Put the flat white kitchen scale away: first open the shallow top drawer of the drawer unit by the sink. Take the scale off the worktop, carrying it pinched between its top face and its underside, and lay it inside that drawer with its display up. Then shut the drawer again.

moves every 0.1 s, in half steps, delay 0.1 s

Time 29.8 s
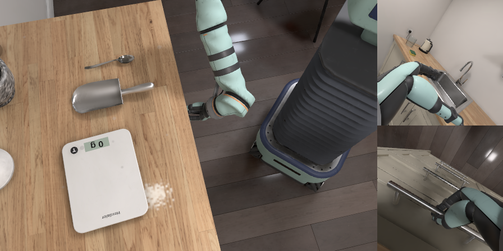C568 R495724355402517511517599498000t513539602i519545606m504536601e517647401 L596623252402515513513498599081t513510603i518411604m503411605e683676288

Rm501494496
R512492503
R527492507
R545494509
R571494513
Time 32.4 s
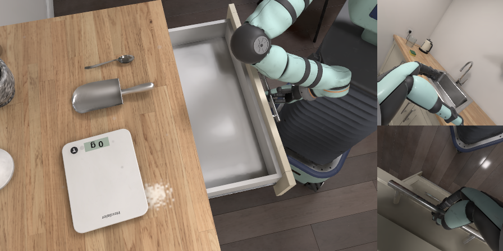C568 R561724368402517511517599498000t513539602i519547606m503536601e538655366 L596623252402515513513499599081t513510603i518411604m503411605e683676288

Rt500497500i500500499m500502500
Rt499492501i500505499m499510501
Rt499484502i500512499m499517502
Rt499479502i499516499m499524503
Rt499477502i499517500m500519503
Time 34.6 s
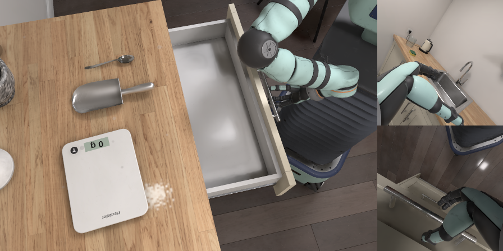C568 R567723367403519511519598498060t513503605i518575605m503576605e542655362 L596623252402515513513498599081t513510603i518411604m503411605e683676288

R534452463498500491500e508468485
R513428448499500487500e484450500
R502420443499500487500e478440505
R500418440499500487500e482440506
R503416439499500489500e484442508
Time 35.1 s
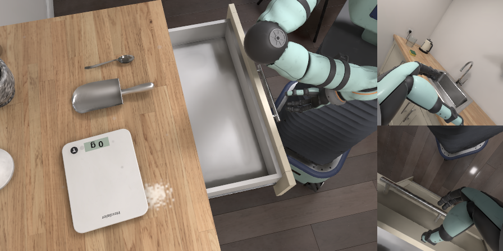C568 R574708354405530511530595497060t513503605i518575605m503576605e544645358 L596623251402515513513498599081t513510603i518411604m503411605e683676288

R495416443497500489500e482448514
R474418456498500485500e460454536
R451422473498500483500e443464556
R433430488498500485500e440474570
R431440497497500487500e445484573
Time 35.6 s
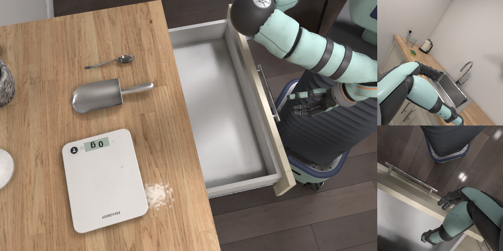C568 R568686342411544510543590495060t513503605i518575605m503576605e535631366 L597623251402515513513498599081t513510603i518411604m503411605e683676288

R446456503499500489500
R464472503499500494500
R484484500
hold
hold
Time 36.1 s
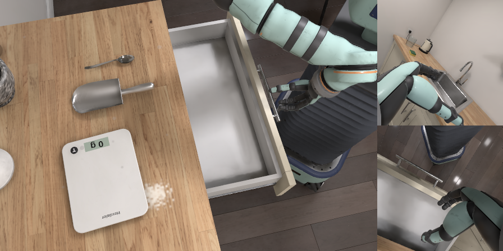C568 R557678342414551509550586495060t513503605i518575605m503576605e525628379 L596623252402515513513499599081t513510603i518411604m503411605e683675288

R501496502
hold
R497498495496510499500
R489500479486528499500
R476500455472548495500e497502503
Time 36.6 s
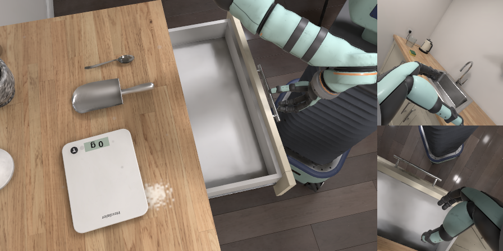C568 R556679340415551514550586489060t513503605i518575605m503576605e525627379 L596623252402515513513499599081t513510603i518411604m503411605e683675288

R458500430458570494500e497496505
R435496406444590492500e496494507
R404486388430602491500e496492509
R370474377419608492500e495492511
R332456378410610496500e495492511
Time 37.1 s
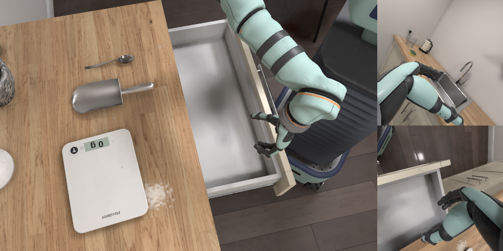C568 R539678316444571543517560421060t513503605i518575605m504576605e525625380 L596623251402515513513498599081t513510603i518411604m503411605e683676288

R301434395403604503500e494490515
R280414423401594509500e494492515
R273398458406582514500e495494511
R287392495413568518500e493496511
R311394521425554521500e495496511
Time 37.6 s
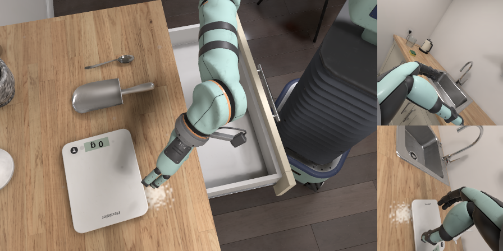C568 R483658293468595505436483425060t513503605i518575605m504576605e524622382 L596623252402515513513498599081t513510603i518411604m503411605e683675288

R347406536439542520500e498498508
R387424540454530520500e498498501
R430450532471518516500
R469472517485508509500
hold
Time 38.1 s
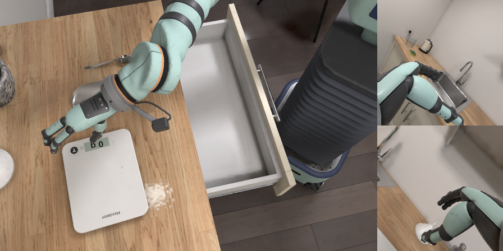C568 R450639300453586478423448462060t513503605i518575605m504576605e523620385 L596623252402515513513499599081t513510603i518411604m503411605e683675288

hold
hold
R503496505
E502491
E507468
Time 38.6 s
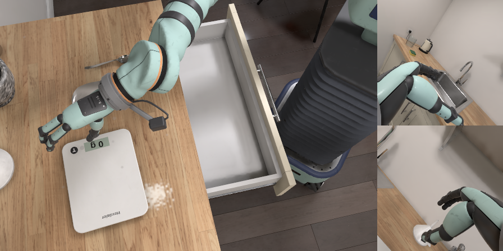C568 R450638300452585477424447463060t513503605i518575605m504576605e523620385 L596623252402515513513498599081t513510603i518411604m503411605e683676288

E514437
E520414
E521410
E516429
hold
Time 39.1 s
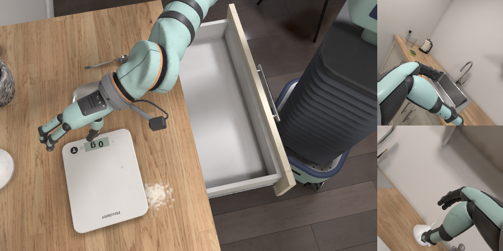C568 R450638300452585477424447463060t513503605i518575605m504576605e523620385 L596623252402515513513498599081t513510603i518411604m503411605e683676288

hold
hold
hold
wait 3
Rt514509499i500492500m500492500
Rt519522499
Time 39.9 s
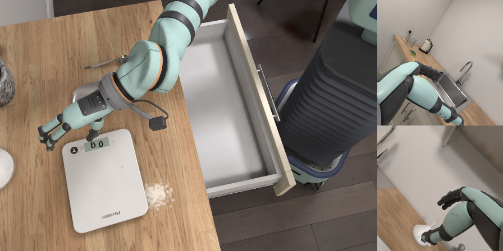C568 R450638300452585477424447463060t513503605i518575605m504576605e523620385 L596623252402515513513498599081t513510603i518411604m503411605e683676288

Rt517529498
Rt513527496
Rt511520495
Rt510511495
Rt508506496
